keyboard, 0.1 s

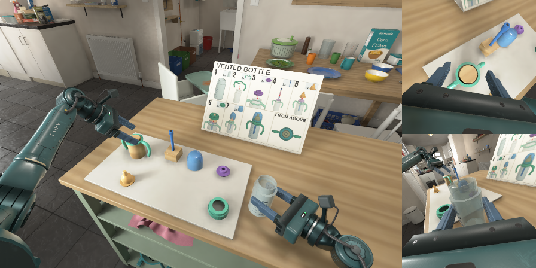R 171 458 312, -66 9 75, 75 0 66, 59. L -243 422 537, 60 76 24, 37 0 -93, 82. Base. Head 16 38. Camera 529, 0 62 78, 100 0 0

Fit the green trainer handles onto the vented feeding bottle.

R> x13 L> f7
